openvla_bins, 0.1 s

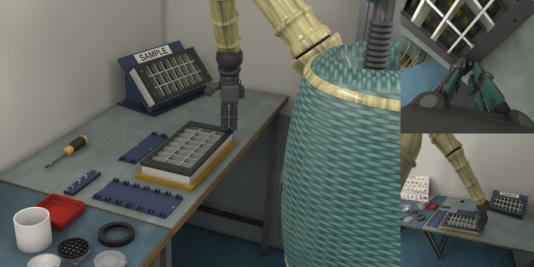R 96 -33 1788, 2 91 42, -6 -42 91, 18. Base. Camera 790, 2 -91 -42

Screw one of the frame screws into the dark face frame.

127 127 130 129 87 110 40 128 128 128
